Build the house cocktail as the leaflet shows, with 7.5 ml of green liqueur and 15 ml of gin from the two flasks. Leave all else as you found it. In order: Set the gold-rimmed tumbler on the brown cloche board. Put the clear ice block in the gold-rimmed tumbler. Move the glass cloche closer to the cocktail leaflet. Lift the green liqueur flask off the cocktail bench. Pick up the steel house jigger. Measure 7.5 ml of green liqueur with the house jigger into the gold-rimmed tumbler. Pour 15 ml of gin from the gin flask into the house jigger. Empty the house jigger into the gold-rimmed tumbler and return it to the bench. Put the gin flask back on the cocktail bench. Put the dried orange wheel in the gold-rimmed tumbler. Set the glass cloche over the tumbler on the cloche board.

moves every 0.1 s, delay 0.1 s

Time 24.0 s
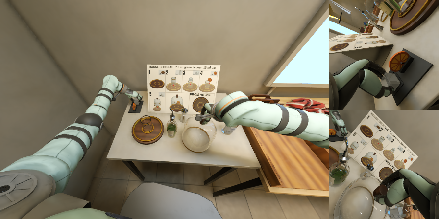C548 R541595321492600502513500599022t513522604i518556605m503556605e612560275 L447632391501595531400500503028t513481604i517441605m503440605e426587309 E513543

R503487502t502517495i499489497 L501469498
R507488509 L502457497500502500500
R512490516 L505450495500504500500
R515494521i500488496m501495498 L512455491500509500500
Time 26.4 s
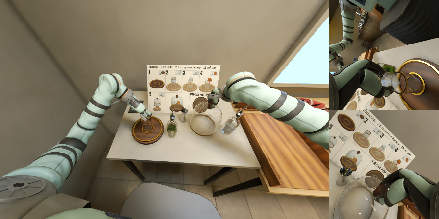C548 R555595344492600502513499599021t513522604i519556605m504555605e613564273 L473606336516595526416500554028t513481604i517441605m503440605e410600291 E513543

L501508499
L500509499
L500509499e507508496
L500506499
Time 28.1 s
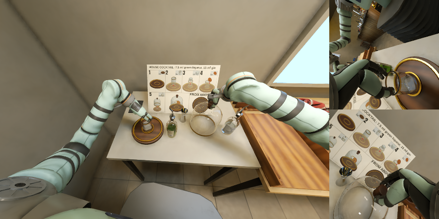C548 R555595344492600502513499599026t513519605i518558605m504558605e613564273 L473611336516595526416500554033t512483604i518438605m503437605e413604288 E513543

Rt500493500
hold
Ri499502500
hold
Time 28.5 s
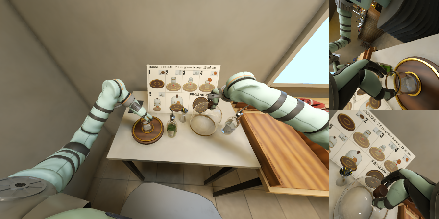C548 R555595344492600502513499599043t513511605i518567605m503567605e613564273 L473611336516595526416500554044t512488604i518432605m503432605e413604288 E513543

L500498499
L499493498
L498487496
L498484495
L498485495
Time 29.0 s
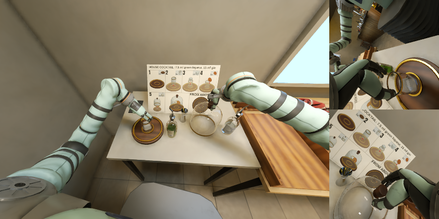C548 R555595344492600502513499599044t513511605i518567605m503568605e613564273 L473608335516595526416500554044t512488604i518432605m503432605e410601290 E513543

L499491497
hold
hold
hold
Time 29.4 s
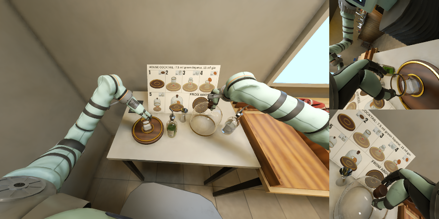C548 R555595344492600502513499599044t513511605i518567605m503568605e613564273 L472605335516595526416500554044t512488604i518432605m503432605e409600290 E513543

Lt500503501i499497501m500504499
Lt500509501i498490501m500515491
Lt500516500i496483500m501526476
Lt500518499i496483498m502526465
Lt500514498i497489497m502515469
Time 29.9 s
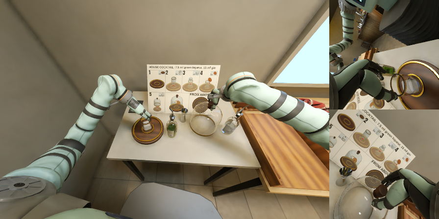C548 R555595344492600502513499599044t513511605i518567605m503568605e613564273 L472605335516595526416500554051t512500605i515418606m504453589e409600290 E513543

Lm501506481
hold
Lm500501496
L500498498i500497499m500500498
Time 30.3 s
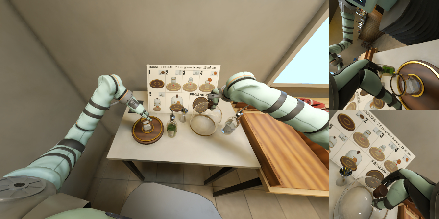C548 R555595344492600502513499599044t513511605i518567605m503568605e613564273 L472605335516595526416500554059t512510603i513414605m505463564e409600290 E513543

R500496498 L500496499498499500500
R500492498 L500494500496498500500t500498501i500498500
R501485499500500501500 L500490500494495500500
R501481498501500504500t500497500i500503500m500502500 L501486500490492500500i500502501
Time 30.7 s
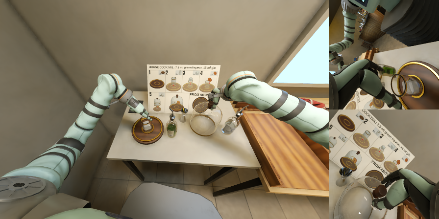C548 R555594344492600502513499599044t513511605i518567605m503568605e613563273 L472604335516596523415501553060t512510603i513413604m505463562e409599291 E513543

R500481495503501511500m500503500 L501483502486489500500t500497501i500505501e499487511
R498485492504503518500i500502500m500502500 L502481503485487500500i500504501
R493491487505503522500t500496500i500504500m500504500 L504482504484486500500t500497501i500501501
R486497481506503523500t500498500i500502500m500503500 L505484506483486500500t500493502i500503501m500500499
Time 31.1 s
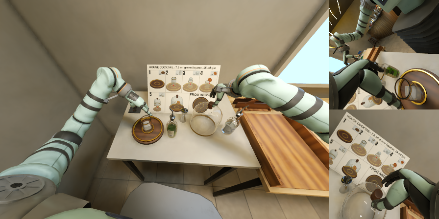C548 R554587343476597505515498599049t513509605i518570605m503570605e617562270 L473598335514599507408510538054t512507604i513419606m505463562e407593295 E513543

R479505474506503522500t500494500i500505500m500506500 L505485508483486500500t500496500i500500499m500501500
R472512469505502521500t500497500i500502500m500503500 L506488509483486500500i500501499m500500501
R468518466505502520500t500494500i500505500m500505500 L508490511483485500500t500500499i500500499m500500501
R467522465505502519500t500497500i500503500m500503500 L511491513483485499500t500499499i500502499
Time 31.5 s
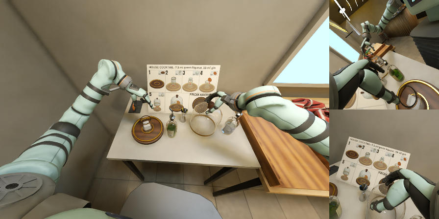C548 R542589331443581516521496598058t513504605i518574605m503575605e620579257 L476591339515597480402517510047t513502605i513420606m505464563e408585302 E513543

R467526468504502520500t500494500i500506500m500505500 L515493516484486499500t500497500i500504500
R469529473505503521500t500497500i500503500m500503500 L521493519484486500500t500496500i500505500e521495514
R474530483505503522500t500494500i500506500m500506500 L527493522483486500500t500495500i500505500e527494516
R479531493505503523500t500497500i500503500m500503500 L532493524484486500500i500505500e530492517
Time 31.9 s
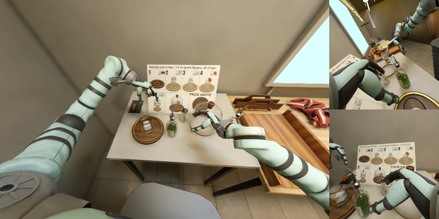C548 R530599319425562523526496597068t513499605i518579606m503579605e614597245 L482589346521590462402517486044t513500605i513424605m505463563e413583306 E513543

R485531504506503522500t500495499i500506499m500506500 L537494526484486500500t500496500i500504500
R490530512506503521500i500503499 L540496527484486500500t500496500i500505500
R493527513505502519500t500495499i500505499m500505500 L542503526486487500500
R495522511504502516500t500498500i500501500m500501500 L541513523487488500500t500497500i500503500
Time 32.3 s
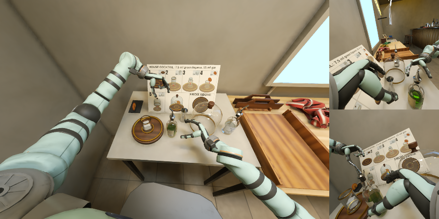C548 R522612321410531530531498595079t513494604i518585605m503585605e601614230 L498586357531577444408510463036t513495605i513429605m505463563e428578314 E513543

R496514508503502511500t500498500i500502500m500502500 L537525515489489500500t500497500
R497507504502501506500t500499500 L531536508492491500500t500497500i500502500
R499502501501501503500 L522544501496494500500t500496500
Rm500501500 L516546497498497500500i500504500m500500499
